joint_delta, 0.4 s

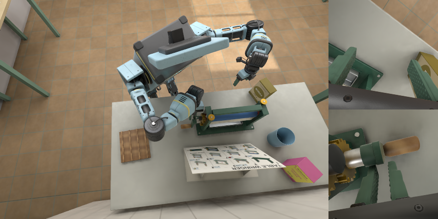R joints 128 19 -97 123 -97 98 -45, 402 -72 979, 31 -21 -93, -52 -85 2, 17. L joints 131 62 -85 117 -74 104 -132, 419 299 1074, 0 0 -100, 15 99 0, 80. Torso joints 417. Base. Camera 577 -403 1962, -31 21 -93, 60 80 -2

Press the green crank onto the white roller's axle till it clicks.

R518493519502530511506500 L499501499501499499500500 B500500500
